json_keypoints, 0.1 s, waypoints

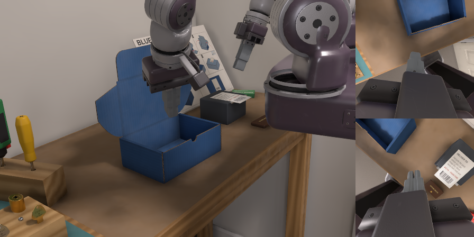R 315 -208 1057, 25 33 -91, 64 -76 -10, 2. L 311 201 1058, 24 -34 -91, -65 -75 11, 0. Base. Camera -53 818 1300, 46 -82 -35, -88 -48 -5
{"right": {"points": [285.0, -248.0, 1165.8, 308.1, -200.0, 1057.8, 322.2, -216.8, 1055.6]}, "left": {"points": [282.0, 241.9, 1166.8, 304.8, 193.5, 1058.9, 317.8, 208.6, 1056.8]}, "base": [0.0, 0.0, 0.000]}

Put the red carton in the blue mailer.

{"right": {"points": [275.4, -272.4, 1157.1, 292.9, -211.1, 1050.8, 320.9, -265.8, 1042.0]}, "left": {"points": [282.0, 241.5, 1166.7, 304.9, 193.1, 1058.9, 317.9, 208.2, 1056.7]}, "base": [-0.1, 0.4, 0.000]}
